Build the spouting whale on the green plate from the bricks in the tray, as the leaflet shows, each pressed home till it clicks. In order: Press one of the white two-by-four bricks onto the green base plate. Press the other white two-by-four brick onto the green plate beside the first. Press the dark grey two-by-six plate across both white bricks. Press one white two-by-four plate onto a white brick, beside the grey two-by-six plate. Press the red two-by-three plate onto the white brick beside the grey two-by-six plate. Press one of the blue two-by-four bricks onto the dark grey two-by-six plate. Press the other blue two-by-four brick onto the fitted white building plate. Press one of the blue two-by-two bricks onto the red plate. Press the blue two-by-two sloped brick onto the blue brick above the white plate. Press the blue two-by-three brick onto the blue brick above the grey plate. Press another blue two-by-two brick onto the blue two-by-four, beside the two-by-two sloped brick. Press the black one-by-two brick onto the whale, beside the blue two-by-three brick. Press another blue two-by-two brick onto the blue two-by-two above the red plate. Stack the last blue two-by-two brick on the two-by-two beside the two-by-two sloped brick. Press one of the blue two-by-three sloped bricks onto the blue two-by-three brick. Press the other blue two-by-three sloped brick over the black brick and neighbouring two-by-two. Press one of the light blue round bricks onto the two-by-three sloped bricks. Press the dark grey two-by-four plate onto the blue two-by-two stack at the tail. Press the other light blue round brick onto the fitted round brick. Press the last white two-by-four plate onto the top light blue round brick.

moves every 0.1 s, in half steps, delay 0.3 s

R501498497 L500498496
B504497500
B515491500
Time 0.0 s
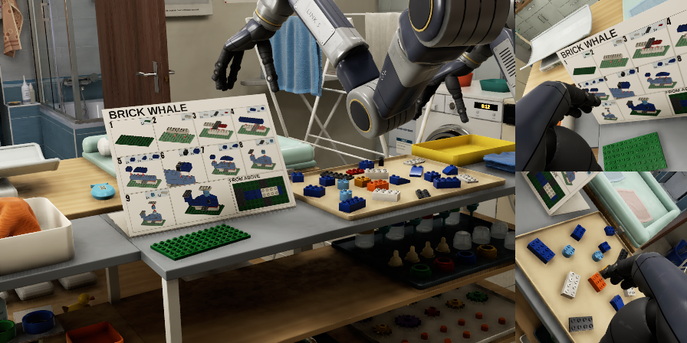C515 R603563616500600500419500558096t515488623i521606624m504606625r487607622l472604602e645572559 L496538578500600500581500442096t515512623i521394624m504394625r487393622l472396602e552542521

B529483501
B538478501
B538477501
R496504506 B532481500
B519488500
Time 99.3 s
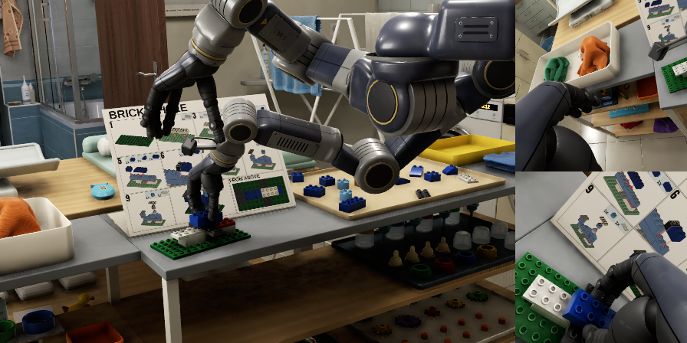C515 R470605572500600500437500578026t516526624i523567625m507567625r490543556l478542551e559581571 L472547501500600500582500443096t515512623i521394624m504394625r487393622l472396602e522521547

hold
R501500502t502529490i498486496m499487495
R501500504t503533487i498484495m499485494
R501502502t503534487
R503506501i498483494m499484493
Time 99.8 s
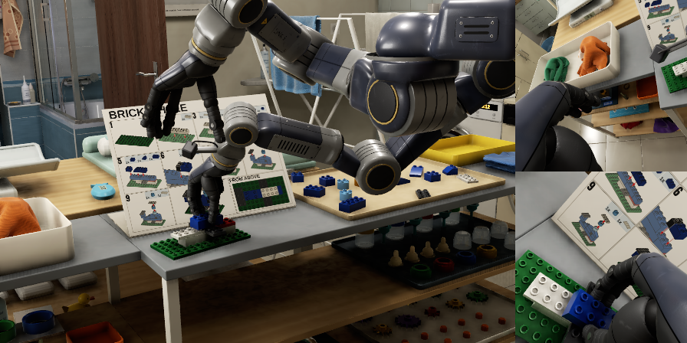C515 R470605572500600500437500578026t515526624i523567625m506567625r490543556l478542551e559581571 L472547501500600500582500443096t515512623i521394624m504394625r487393622l472396602e522521547

R504520499
R504534499
R504536500
R504528500
R504518500
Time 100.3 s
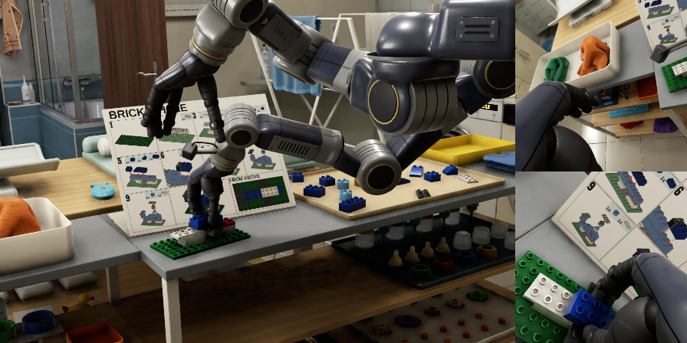C515 R470607573499600501437499578025t515526624i523566625m505566624r490543556l478542551e559582571 L473547501500600500582500443096t515512623i521394624m504394625r487393622l472396602e522521547

R504508500
hold
R506508498
hold
hold
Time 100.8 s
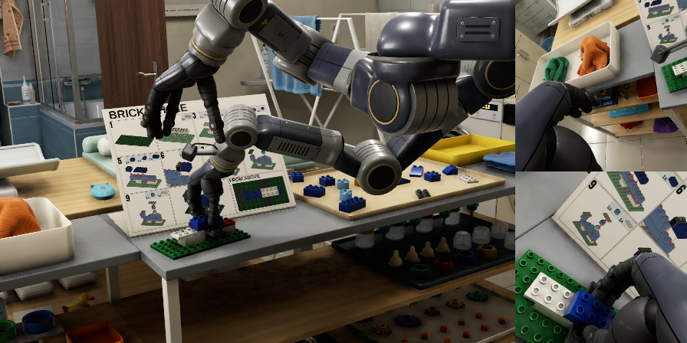C515 R470606573500600500437500578025t514526624i522566625m505566624r490543556l478542551e559581571 L472547501500600500582500443096t515512623i521394624m504394625r487393622l472396602e522521547

R504506499t503526491i499487497m500488496
R504504500t501509498i500496499m500496499
R504502500t500499500i500501500m500501500
R504500499t500498500i500502500m500502500
R504498499t500497500i500503500m500503500
R504492499t500496500i500504500m500504500
R502472499t500495500i500505500m500505500r500500503l501498502
R502456499t500497500i500503500m500503500r500499504l500498505
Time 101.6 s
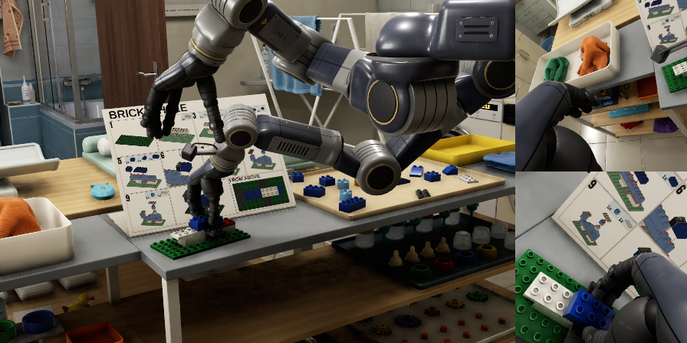C515 R470606573500600500437500578030t515524624i523569625m506569625r490543556l478542551e559581571 L472547501500600500582500443096t515512623i521394624m504394625r487393622l472396602e522521547

R502468499t500499500i501501500r500498507l500499504
Rm501500500r500499504l500499503
Rt500501500r500501503l500500502
Rr500500502
Rl500500502e500498511
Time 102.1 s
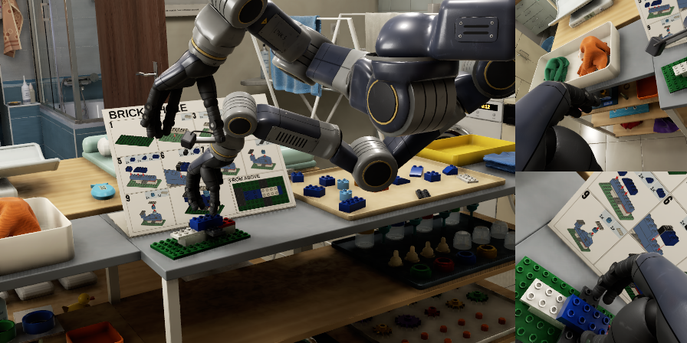C515 R470600572500600500437500578039t515519624i523573625m506573625r490541561l478540555e557579571 L472547501500600500582500443096t515512623i521394624m504394625r487393622l472396602e522521547

R503498501r500500502e496492525
Rr500500502l501500502e494486534
Re493482539
Rr500499501e495482538
Re495480538
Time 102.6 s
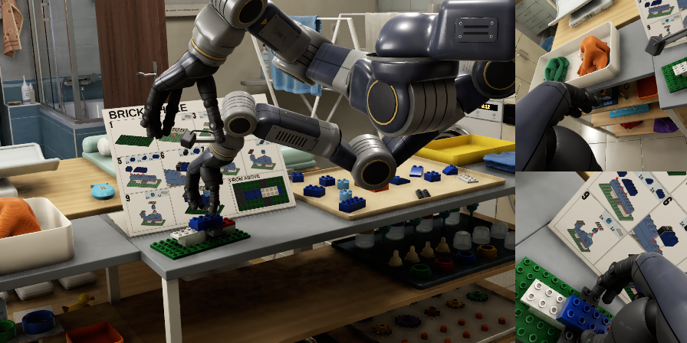C515 R470600572500600500437500578038t515520624i524573625m507573625r490541565l478539558e556578575 L472547501500600500582500443096t515512623i521394624m504394625r487393622l472396602e522521547

Re493476537
Re490466547
Re494474536
R503500501498500501500e497488516
hold
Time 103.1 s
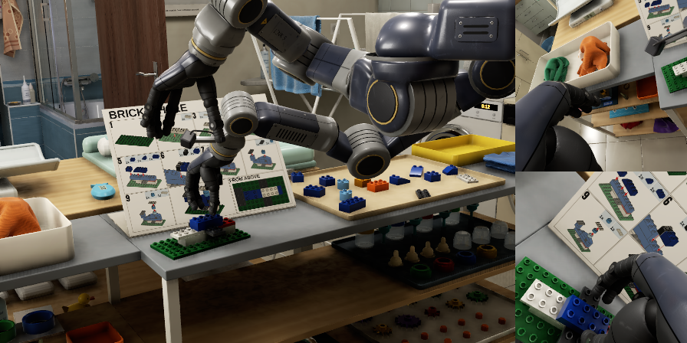C515 R470600572500600501437500578038t515520624i524573625m507573625r490540566l479540559e554572585 L472547501500600500582500443096t515512623i521394624m504394625r487393622l472396602e522521547

hold
hold
R516484520
R532470546500498500500
R547472568
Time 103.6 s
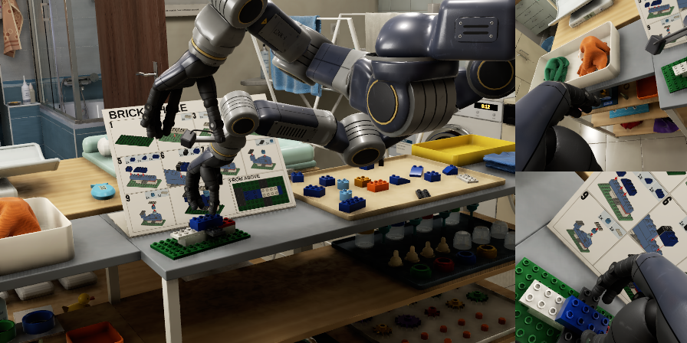C515 R470600573500600500437500578038t515520624i524573625m507573625r490540566l479540559e554570587 L472547501500600500582500443096t515512623i521394624m504394625r487393622l472396602e522521547

R559482578500496500500
R568494584e559532559
R573500581500498500500e566534556
R577504576500496500500e573536545
R582506570e575538536
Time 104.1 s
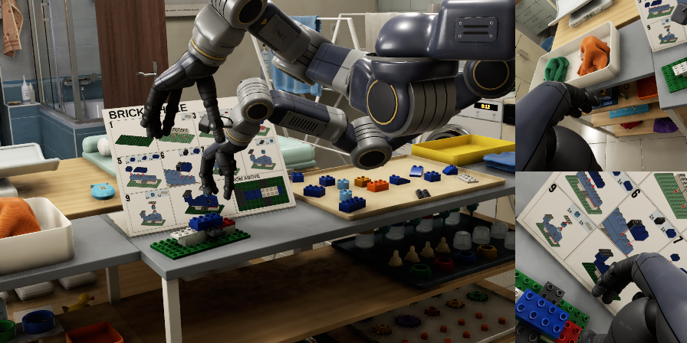C515 R480595588499600500436500576038t515520624i524573625m507573625r490540566l479540559e565577600 L472547501500600500582500443096t515512623i521394624m504394625r487393622l472396602e522521547

R587508566500498500500e579538528
R591508560501496497500
R594508552501496497500
R599508546
R600508539500498500500
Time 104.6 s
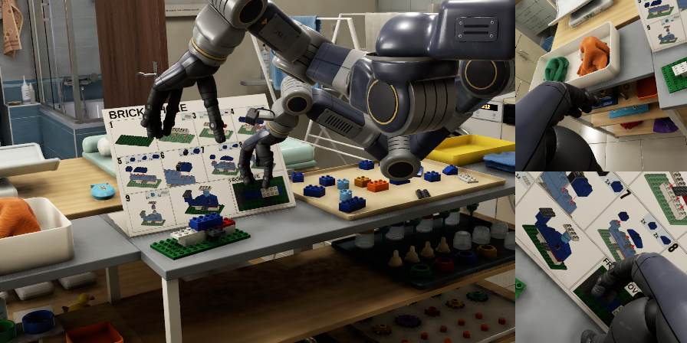C515 R505597609499600500433500574038t515520624i524573625m507573625r490540566l479540559e587587609 L472547501500600500582500443096t515512623i521394624m504394625r487393622l472396602e522521547

R602508532500496500500
R605508525499496498500e584536462
R608508519499496498500
R605508512
R599510508501498497500
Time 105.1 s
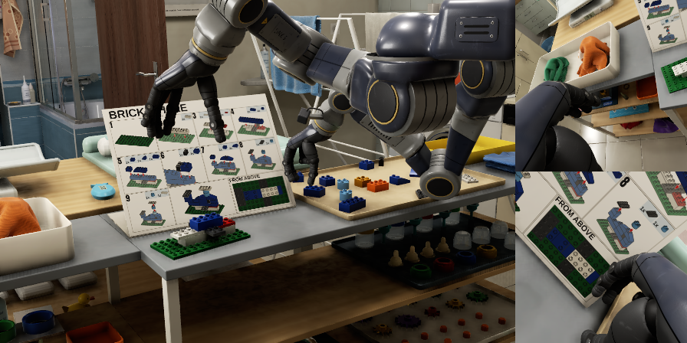C515 R530599619499600500431499573038t515520624i524573625m507573625r490540566l479540559e611599602 L473547501500600500582500443096t515512623i521394624m504394625r487393622l472396602e522521547

R582514503501498497500
R562518500500498500500
R534512500
R513504500
hold
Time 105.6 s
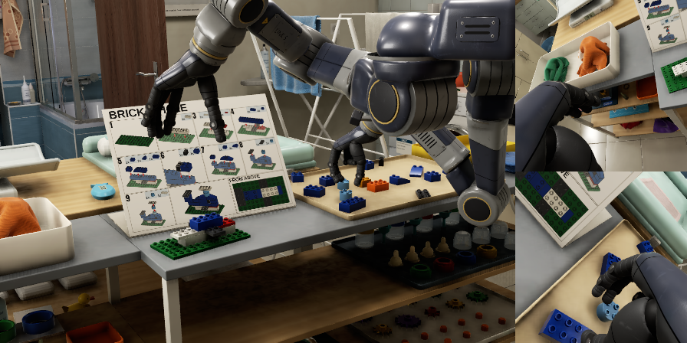C515 R556603621499600500429499571038t515520624i524573625m507573625r490540566l479540559e622607577 L473547501500600500582500443096t515512623i521394624m504394625r487393622l472396602e522521547

hold
hold
hold
R500500496
hold
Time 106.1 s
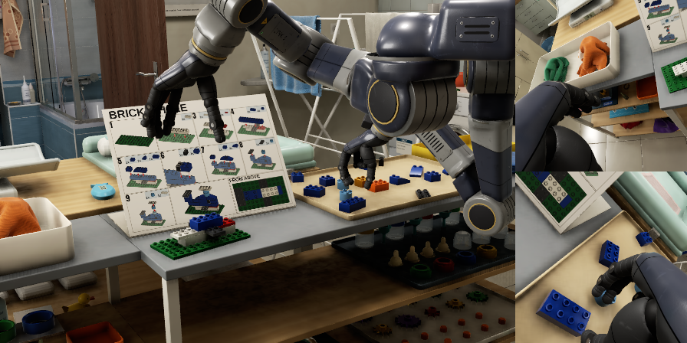C515 R558603622499600500429500571038t515520624i524573625m507573625r490540566l479540559e622607574 L472547502500600500582500443096t515512623i521394624m504394625r487393622l472396602e522521547

hold
hold
R492518490
R485534482501500497500
R488540485
R495538493
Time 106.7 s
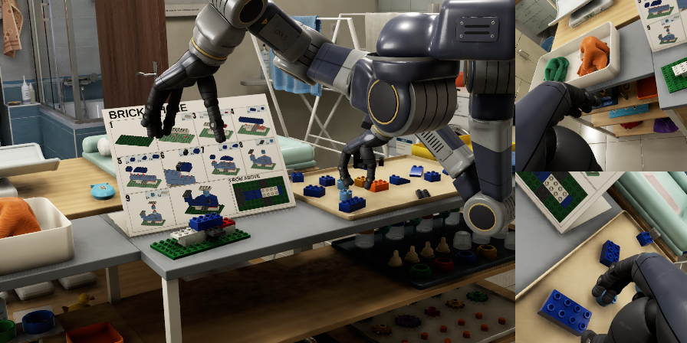C515 R557604621499600500429499571038t515520624i524573625m507573625r490540566l479540559e621608571 L473547502500600500582500443096t515512623i521394624m504394625r487393622l472396602e522521547

R502528499
R504516499
R502506499
R502502499
hold
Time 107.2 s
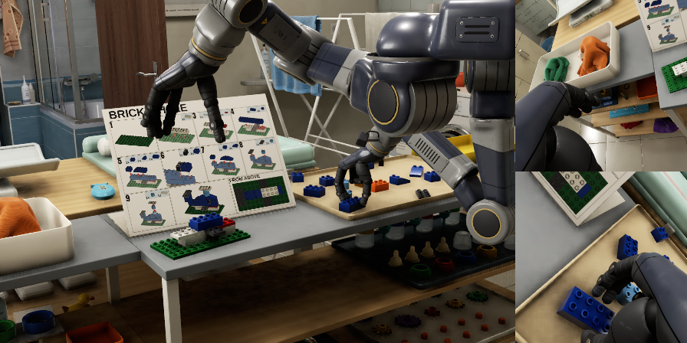C515 R555613619501600500429500571038t515520624i524573625m507573625r490540566l479540559e618607557 L472547501500600500582500443096t515512623i521394624m504394625r487393622l472396602e522521547

hold
Rt500504500i500497500m500496500
Ri500496500
Rt500504500i500496500m500496500
Rt500504500i500496500m500496500
